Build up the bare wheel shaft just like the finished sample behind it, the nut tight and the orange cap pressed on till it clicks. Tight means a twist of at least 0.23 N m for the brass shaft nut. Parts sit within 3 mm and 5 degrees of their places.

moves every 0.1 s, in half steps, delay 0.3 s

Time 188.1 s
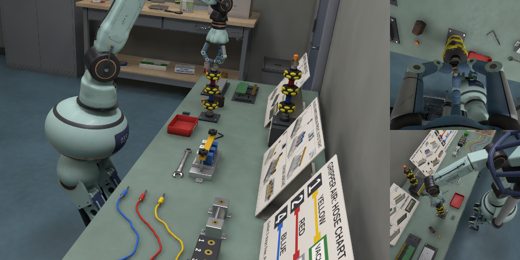C525 R527626694500600500456500410014t500486632i515505633m488511633e454538656

R502502500500494500500t500499500i501500500m499501500
R502502500500462500500t500496500i503502500m497502500
R502502500500426500500t500494500i505503500m495503500
R500500500500410500500i503504500m495501500
R500498500502408500500m497499500
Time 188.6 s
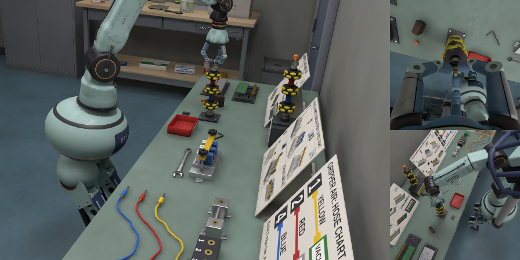C525 R527626694500600500461500408015t500486632i515505633m488511633e454538656

R500498500502410500500i500502500
R500500498500416500500m499498500
R500500500500446500500i499501500
hold
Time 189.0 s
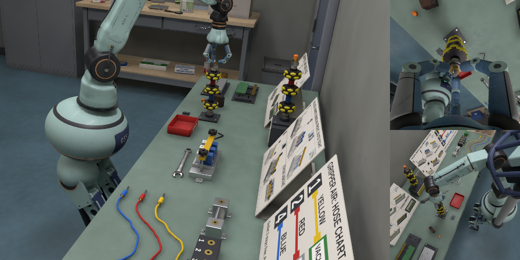C525 R528626694500600500527500404024t500480632i518509633m483512633e454538656

R500500500
hold
Rt500505500i495498500m505497500
R500502500
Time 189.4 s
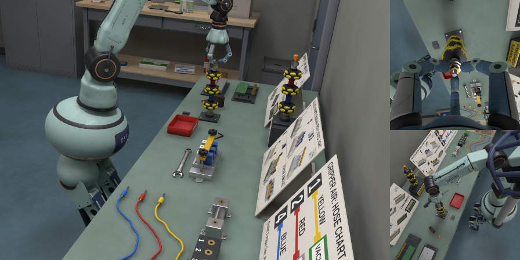C525 R528626694500600500556500417024t500480632i517510633m482510633e454538656

R500504500t500504500i495497500m505497499
Rt500504500i495497500m501500499
R500502500t500499500
Rt500502498i495497496m506497496
R500502500500504500500
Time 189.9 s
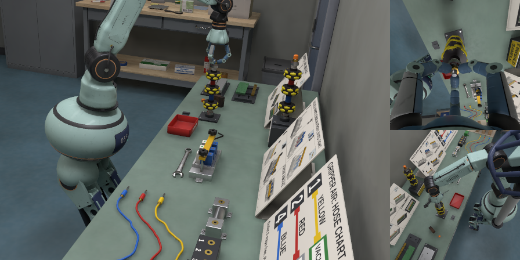C525 R527627694500600500556500417015t500484632i513507633m486508633e454538656

R500502500500526500500
R500502500500552500500m505496497
R500502500500564500500t500503498i495498496m506495497
R500502502500560500500t500504498i494498496m506494496
R500502502498536500500i494498497m506493496
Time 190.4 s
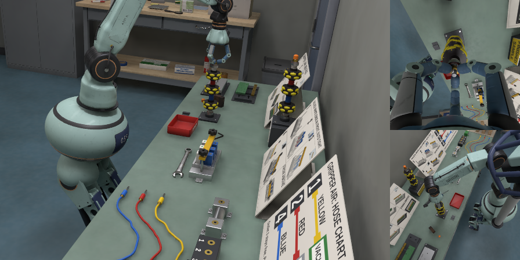C525 R528627693500600500549500413014t500484632i512506632m487509632e454538656

Rt500505498i493498497m506492496
R500502502500502500500
Rt500505497i492498496m506492495
R500504502500506500500i492498495m507492495
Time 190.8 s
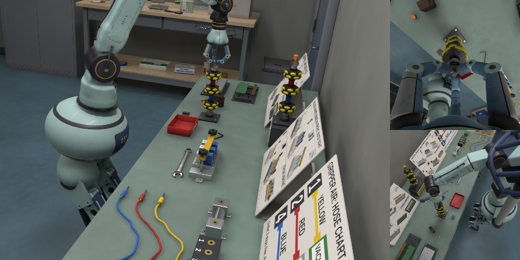C525 R527627693500600500511500401012t500485632i511505631m488509632e454538656

R500504502500534500500t500506496i491497494m507492494
R500504502500566500500i490497494m508491494
R500504502500582500500
R502504502500586500500t500507495i488497492m509490492
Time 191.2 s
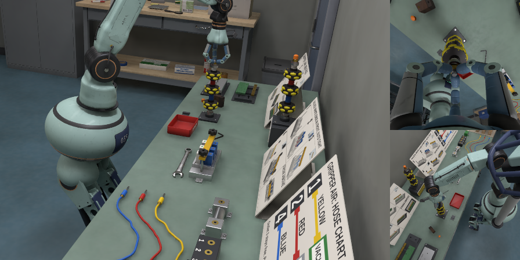C525 R527627693500600500508500400012t500485632i511505632m488508632e454538656

R502504502500588500500t500508495i486498492m509488491
R500504502500580500500t500509494i485500491m509485490
R499504504500550500500i483501491m509482490
Ri482503490m508480489
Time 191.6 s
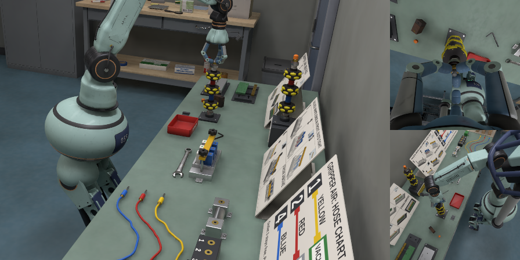C525 R527626693500600500453500412014t500485632i513503632m488511633e453538656

R499504504500504500500t500509493i482504490m509479488
Rt500510493i481505490m509478487
Rt500508495i486501492m510484490
R499502506t500503499i495501498m503495498
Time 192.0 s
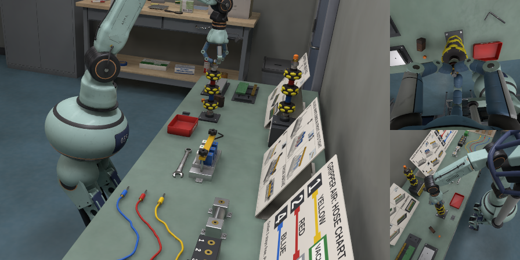C525 R528626693500600500424500436013t500486632i513500632m490513632e453538656

R499500506500494500500t500499500i501501500m499500500
R499500506500460500500t500496500i503502500m497501500
R499500504500426500500t500494500i504503500m495502500
R500500500500412500500t500496500
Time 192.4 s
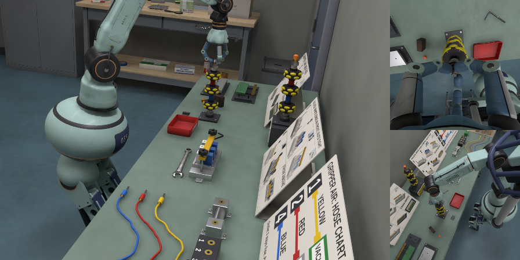C525 R528626693500600500423500436013t500486632i513500632m490514632e453538656

R500500498500408500500i503504500m497499500
R500500500500408500500i502505500m497497500
R500500502500414500500t500499501i501506501m497496501
R500500500502448500500i500504501m498497500
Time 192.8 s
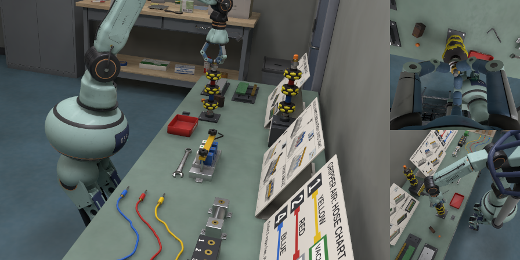C525 R527626694500600500460500408022t500481632i517502632m486515632e454538656

R500500500502482500500m499498500
Ri499501500
R500500500500500500500
Ri500501500
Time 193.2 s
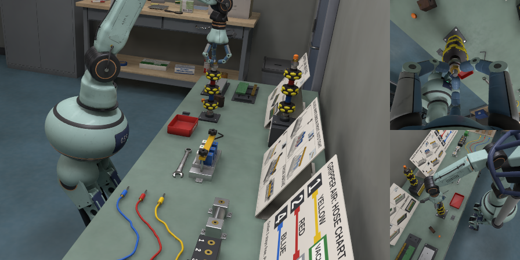C525 R527626694500600500516500401024t500480633i518509632m483511633e454538656

Rt500505500i495498500m504497500
R500502500
R500504500t500505500m504497500
Rt500504500i496497500m504497500
Rt500504500i496497500m500501500
Rt500500499i499500499m501500499
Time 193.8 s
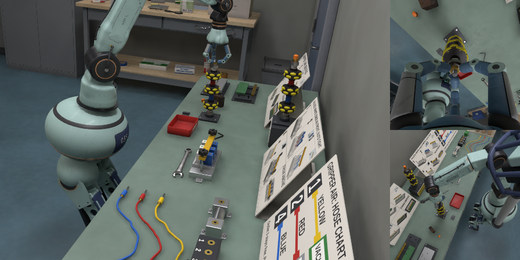C525 R527627694500600500517500401018t500483633i514508633m485509633e454538656

R500502500500504500500t500503497i495498496m506497496
R500502500500530500500i496498496
R500500500500556500500i495497497
R502500500498566500500t500503498m506496497
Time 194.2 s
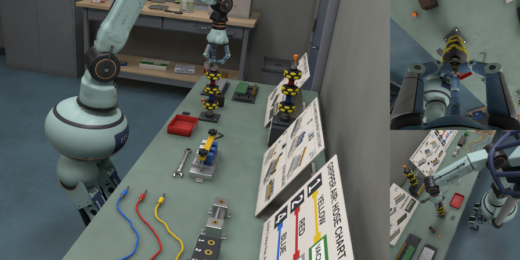C525 R527627694500600500517500401013t500486633i512507633m486508633e454538656

R502502500498564500500t500503499m504496498
R502502500500540500500i494499497m505494497
R500504500500514500500t500504498i492499496m505492495
Rt500505497i491499495m506490494
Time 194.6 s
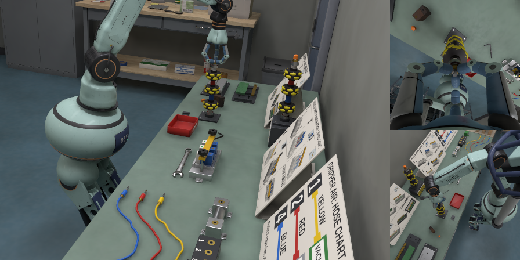C525 R527627693500600500483500402012t500486632i512506632m488509632e454538656

Rt500506497i490499495
R500504500500504500500i489499494m507489493
R500504500500526500500t500507497i488499494m508488493
R500504500500550500500t500507496i487499493m508487492
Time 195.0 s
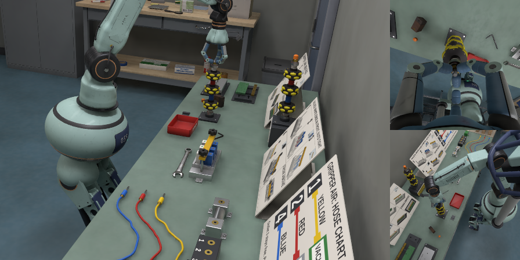C525 R527626693501600500465500406013t500486632i513505632m488510633e453538656

R500504502500560502500
R500504502500558502500t500509495i485500491m509484490
R500504502500536500500i484502491m508482489
Rt500509494i483503490m509480488
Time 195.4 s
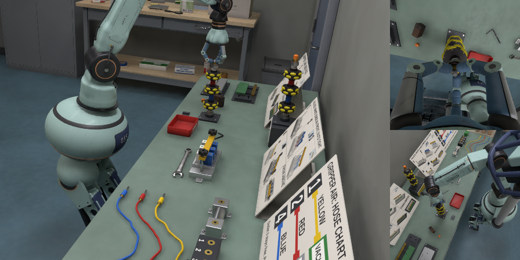C525 R527626693501600500448500415014t500486633i514504633m489512633e453538656

hold
R499504504500502500500t500510493i481504489m509478486
hold
Rt500511493i480504489m510476485
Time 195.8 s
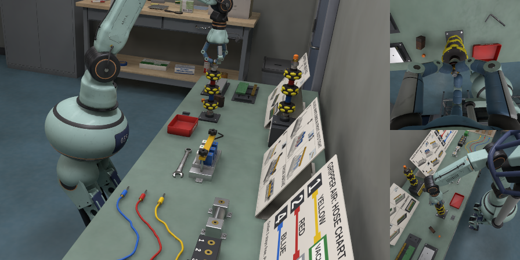C525 R527626693500600500427500432014t500486633i514501632m490513633e454538656

Rt500509494i484501491m510482488
R499502504t500503498i495500498m504494497
R499500504500494500500t500499500i501501500m499500500
R499500504500462500500t500496500i503502500m497502500
R500500502500426500500t500494500i505503500m495503500
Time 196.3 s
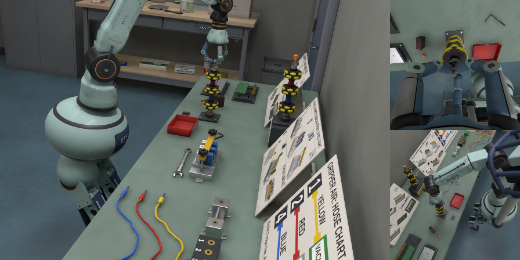C525 R528626693500600500426500432014t500486633i514501632m490513633e454538656

R500500500500410500500i504506500m494500500
R500500500500410500500i502506500m496497500
R500500500500410500500i500505500m497496500
R500500500502414500500m499497500
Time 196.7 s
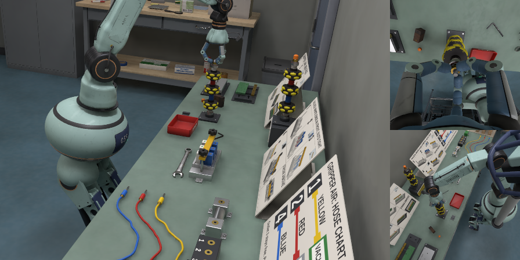C525 R527626694500600500449500414020t500482633i517503632m487515633e454538656

R500500500502448500500m499498500
R500500500500482500500
Ri500501500
hold
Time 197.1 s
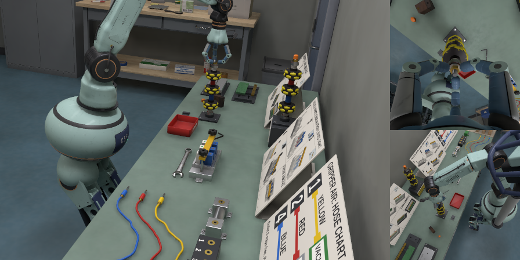C525 R527626694500600500514500401024t500480633i518509632m483512633e454538656

Rt500505500i496498500m505497500
R500502500
R500504500t500505500i496498500m505497500
Rt500504500i496498500
